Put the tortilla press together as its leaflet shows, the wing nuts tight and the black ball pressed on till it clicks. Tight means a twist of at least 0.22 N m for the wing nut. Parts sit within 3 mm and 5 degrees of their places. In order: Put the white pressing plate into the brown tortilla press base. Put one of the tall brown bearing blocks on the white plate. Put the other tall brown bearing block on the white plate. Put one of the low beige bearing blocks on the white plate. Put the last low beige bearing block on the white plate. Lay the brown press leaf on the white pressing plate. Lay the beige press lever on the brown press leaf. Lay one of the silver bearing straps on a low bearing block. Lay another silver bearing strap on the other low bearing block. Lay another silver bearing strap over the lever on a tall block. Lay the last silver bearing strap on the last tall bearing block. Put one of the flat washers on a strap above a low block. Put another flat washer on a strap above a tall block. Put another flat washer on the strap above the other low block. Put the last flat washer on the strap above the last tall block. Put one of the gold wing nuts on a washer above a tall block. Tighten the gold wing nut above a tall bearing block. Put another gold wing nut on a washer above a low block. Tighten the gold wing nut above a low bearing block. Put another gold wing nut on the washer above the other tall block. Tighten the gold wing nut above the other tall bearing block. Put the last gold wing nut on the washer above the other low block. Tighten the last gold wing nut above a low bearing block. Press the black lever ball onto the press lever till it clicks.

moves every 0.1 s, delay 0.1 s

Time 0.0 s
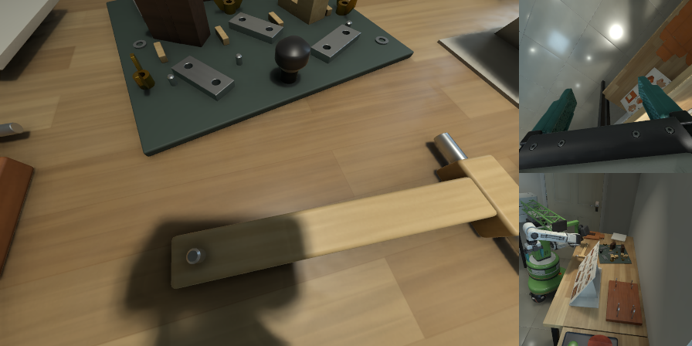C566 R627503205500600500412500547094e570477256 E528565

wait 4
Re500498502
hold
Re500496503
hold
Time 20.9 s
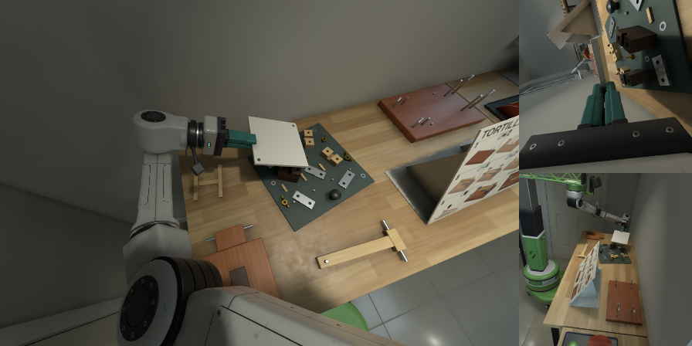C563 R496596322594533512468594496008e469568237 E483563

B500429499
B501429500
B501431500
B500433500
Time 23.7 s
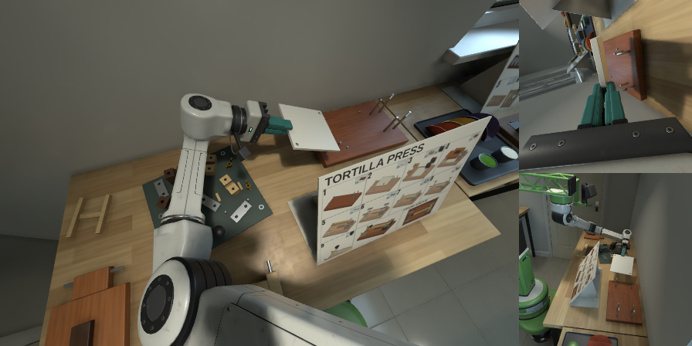C563 R522592332591536519464593493008e475573238 E483563

R537500514500498500500
R537499514500497501500
R538499514500497501500
R537499514500497501500e505502514
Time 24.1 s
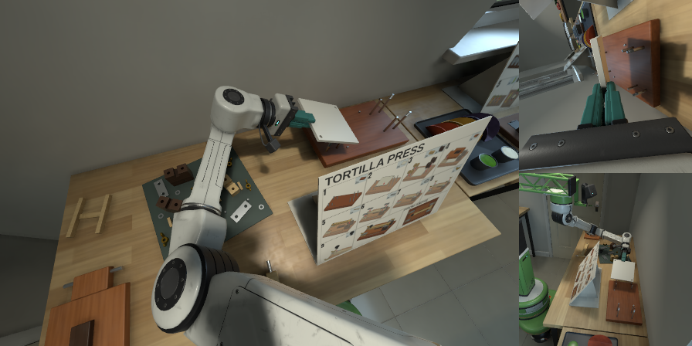C563 R538592338590538522463592491008e478574242 E483563

R537500514e505500516
R537500514500497500500
R537500514499497501500
R537499514499497501500
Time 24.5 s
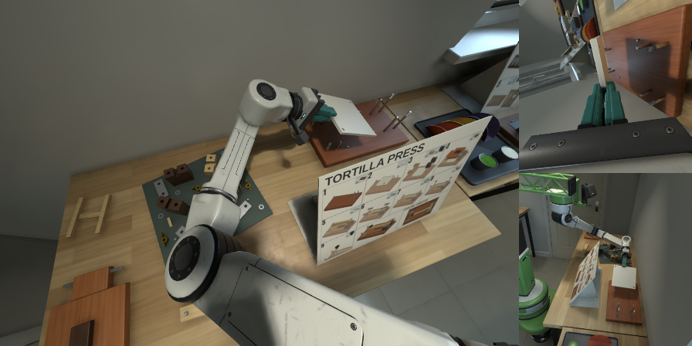C563 R554593344588539525462592489008e480575249 E483563

R537499515500497501500
R537500514500497501500e509497522
R536503514e509496522
R533507513500498500500e511499521
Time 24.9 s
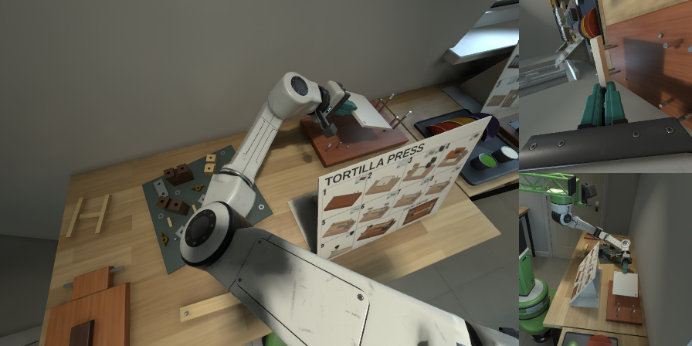C563 R569593351586542528460591487008e484575258 E483563

R523517509500498500500e512508511
R511525504e511514502
R503523501e509514497
R501516499e506510497
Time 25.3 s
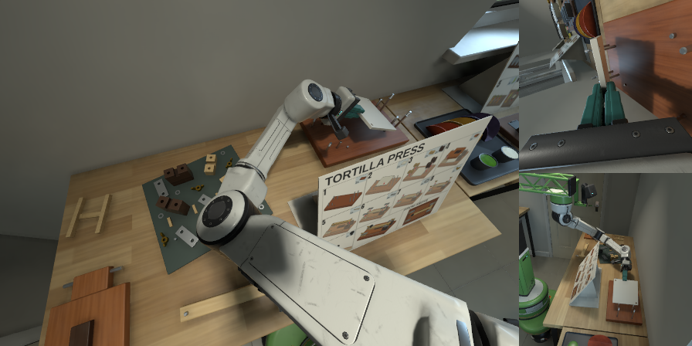C563 R577601354586542530460591486008e488576263 E483563

R500507499e503505498
Re502503499
hold
hold
hold
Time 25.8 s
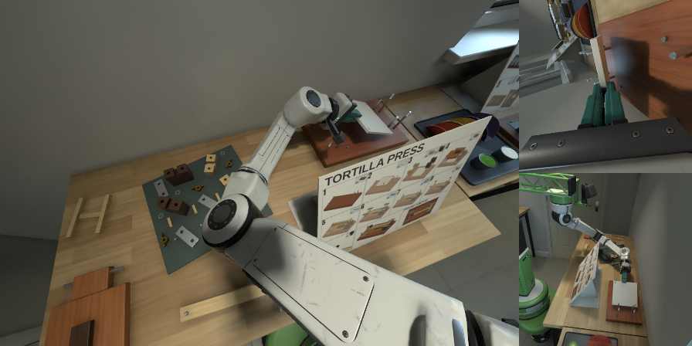C563 R577604354586542530460591486008e490579262 E483563

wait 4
R497505500501500497500
R494512500503501493500
R492518500503501490500
R492520500503502490500
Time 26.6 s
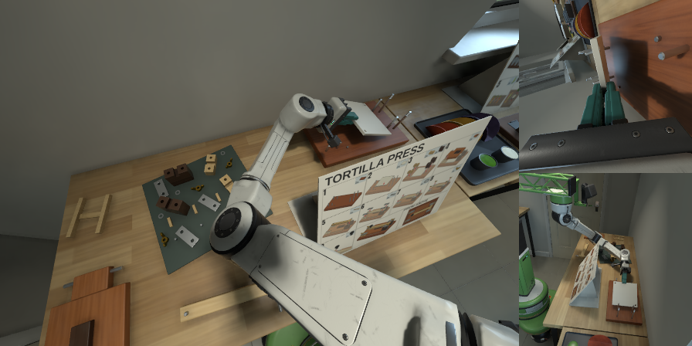C563 R576607354588536530466593488008e492583260 E483563

R493516500503501492500
R495511500503500494500
hold
hold
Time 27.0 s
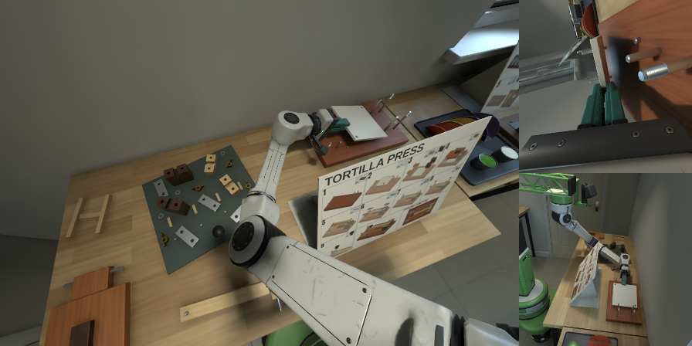C563 R573614354592526530475597492008e499593256 E483563

R500499500
hold
hold
R500500500500501499500
R500502500
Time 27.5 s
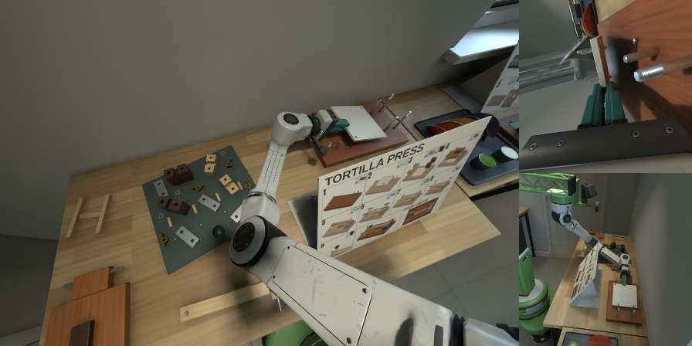C563 R573614354592526530475597492008e500593256 E483563

R500504500
R500504500
R500504500
R500504500
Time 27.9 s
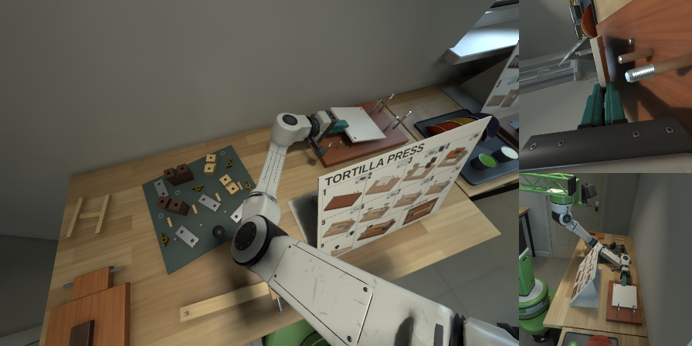C563 R573616354592526529475597492008e501593256 E483563

R501503500499500500500
R501502500499500501518
hold
hold
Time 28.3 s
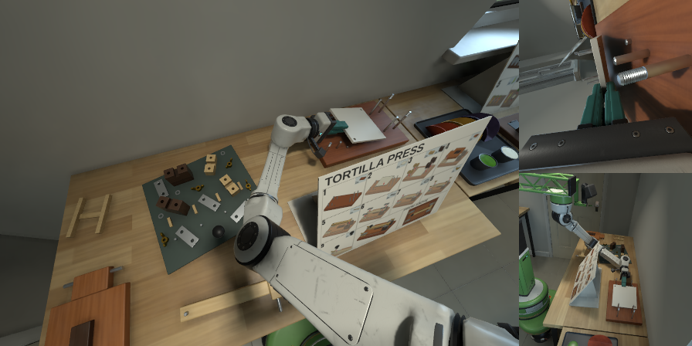C563 R573617354592525529476597493008e501594256 E483563

hold
hold
hold
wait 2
R500499500499500503500
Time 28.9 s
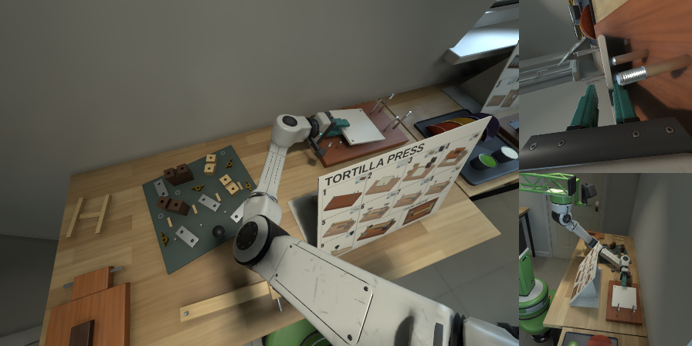C563 R573617354592526529475597492026e501594257 E483563

R501498500498500506500
R501498500496500510500e483481509
R501500500495500513500
R500505499495500514500
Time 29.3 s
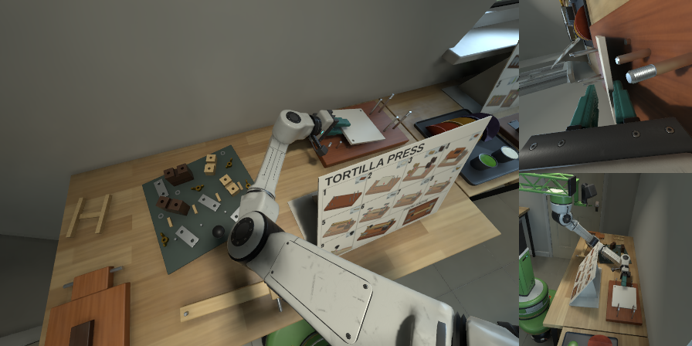C563 R574617354590534528468594489026e498590258 E483563

R499509499496500514500
R498511500496500513500
R499511499496500511500
R500508499497500508500
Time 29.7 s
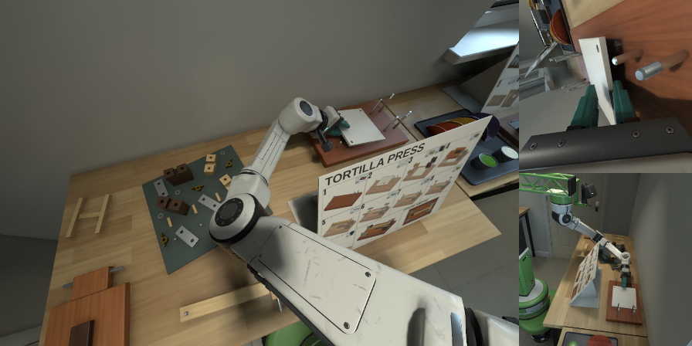C563 R573620354581553525450585483026e492580264 E483563

R499505500499500505500
R499502500
Re499495503
hold
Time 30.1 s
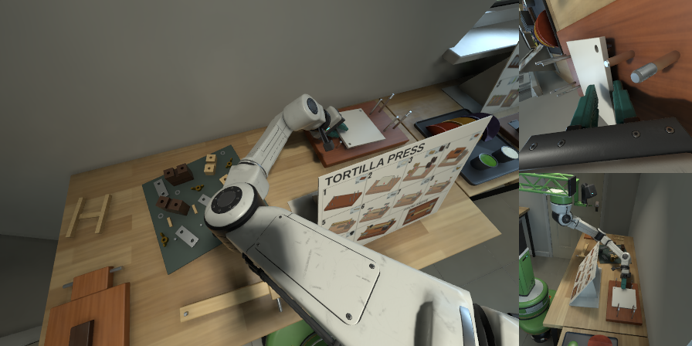C563 R573623354576560524443580481026e491577267 E483563

hold
hold
R497499499
R494499498
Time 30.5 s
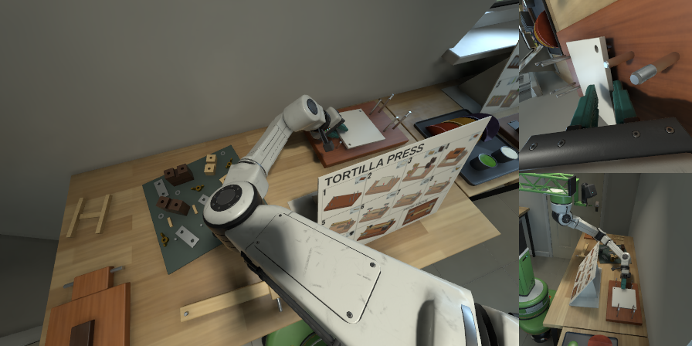C563 R573623354576560524443580481026e490576267 E483563

R492496497
R491492497
R490486497
R490481497
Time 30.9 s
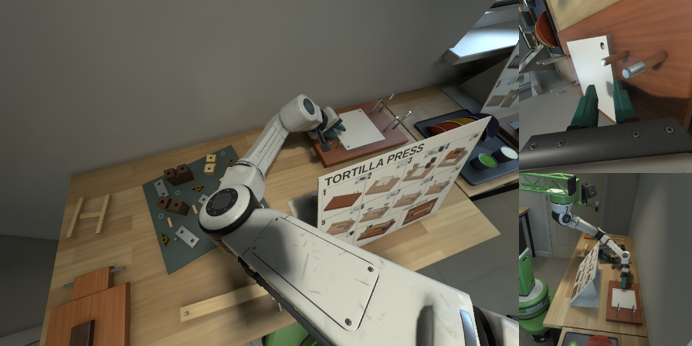C563 R570622353576560524443580481026e489575265 E483563

R492482497499500501500
R495487498
R498494499
R499498499
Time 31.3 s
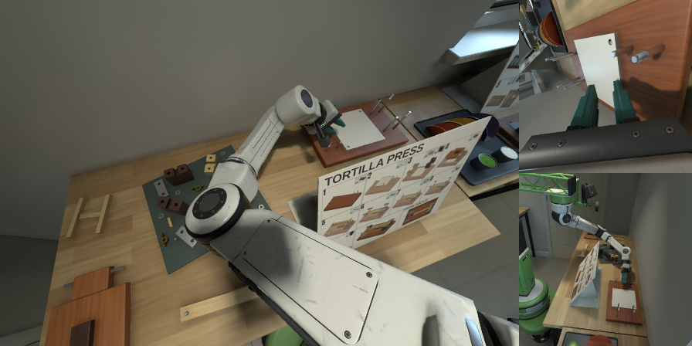C563 R567615352576561524442579481026e485571264 E483563

hold
hold
hold
R501497500
R501491500e500492501
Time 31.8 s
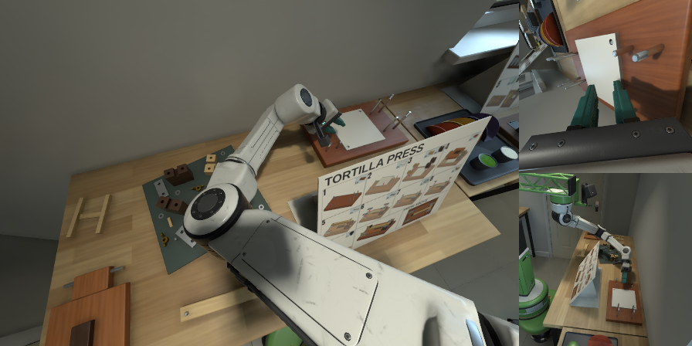C563 R566614352576561524442579481026e485571264 E483563

R500483500e500483500
R500476500e500477500
R500473500e499475500
R500474500e499475501
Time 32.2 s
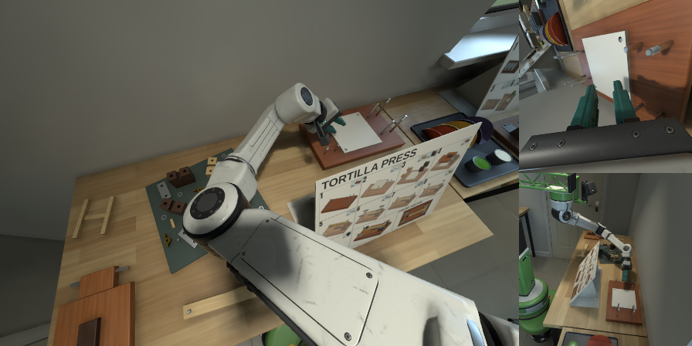C563 R566613352576561524442579481026e485571264 E483563

R500476500e499477500
R500478500e500479500
R500481500e501480500
R500487500e502484499
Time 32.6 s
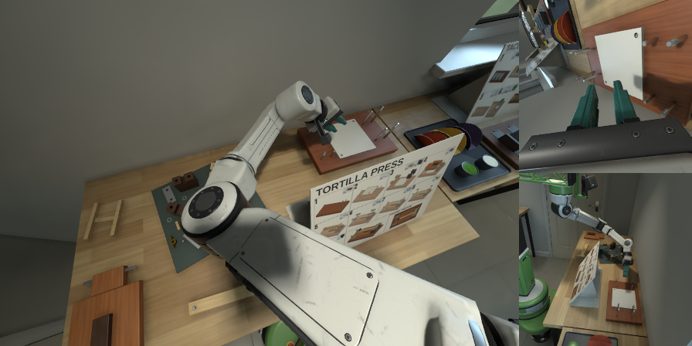C563 R566612352576561524442579481026e484570264 E483563

Re501493499
hold
hold
hold
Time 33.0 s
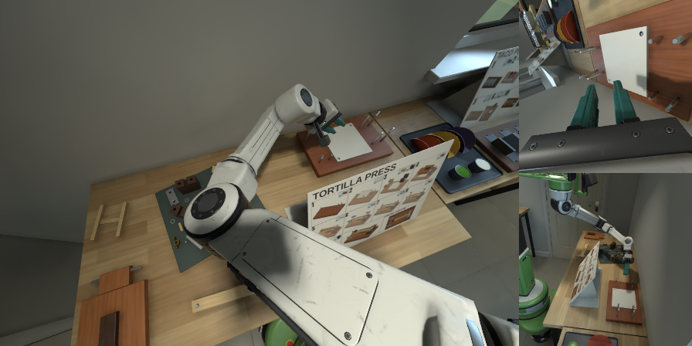C563 R566614352576561524442579481026e485571264 E483563

hold
R492500495500503501516
R482501488499507503500
R469502481499511506500e488486494
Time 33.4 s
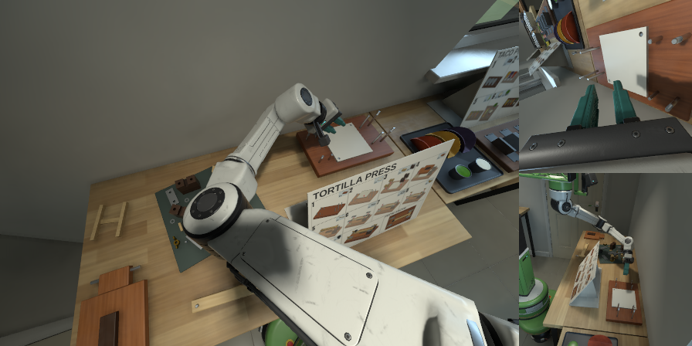C563 R565614351576561522441579482026e485571264 E483563

R461503476498514509500e485480493
R455504472498516510500e485479492
R451504470499518511500e485479491
R449504469500518511500e485479490
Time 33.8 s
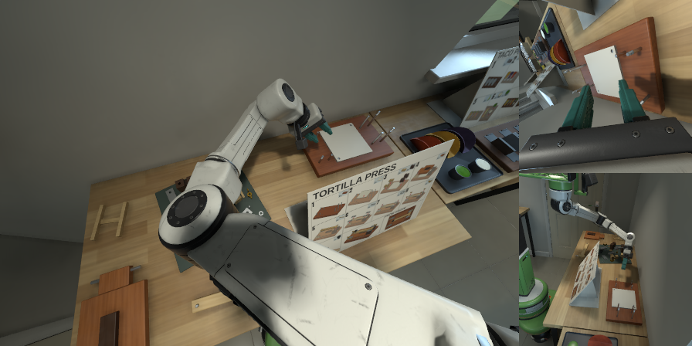C563 R550616342571570507431571492042e479564261 E483563

R449504469500518511500e486479490
R449504470500518511500e487478490
R448504472501518511500e488479490
R447504473502519511500e488478488
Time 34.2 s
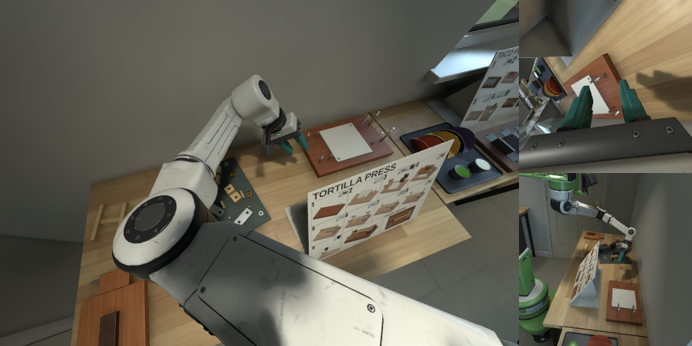C563 R529617329559580491421560512042e473556256 E483563

R446504476503519511500e490481489
R445504479504518511500e491482489
R444504482504518511500e492482489
R444503485505518510500e493483491
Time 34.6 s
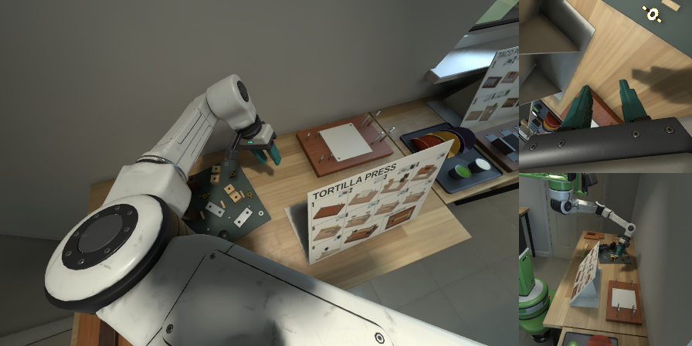C563 R506619319542589482419546536042e468548250 E483563

R443503488506518510500e493483490
R442503490506518509500e494485489
R442503494507518509500
R443502496507518508500
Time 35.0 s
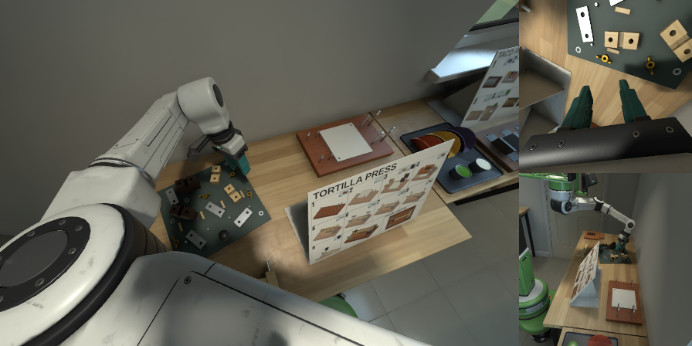C563 R482620313524595480426531560042e466541246 E483563

R443503496508518508500
R443503497509517507500e497496488
R443503497509517507500e497495490
R445502498509517506500
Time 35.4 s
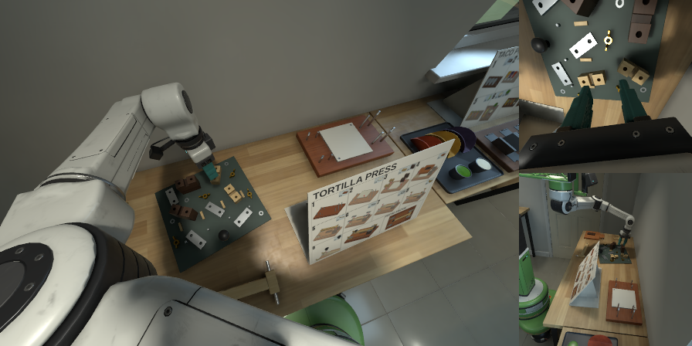C563 R458622312510599487442516580042e464539241 E483563

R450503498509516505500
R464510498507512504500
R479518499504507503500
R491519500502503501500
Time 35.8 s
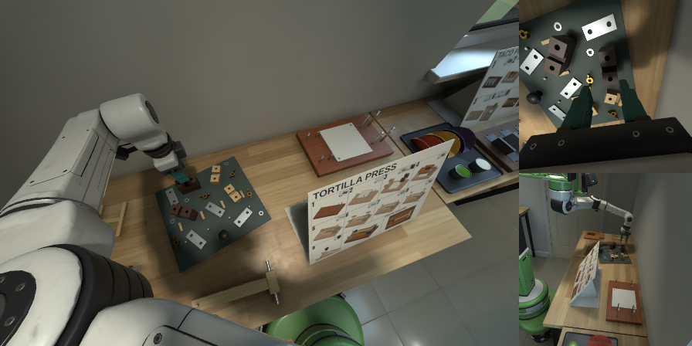C563 R437624311501600498460503592042e464541238 E483563

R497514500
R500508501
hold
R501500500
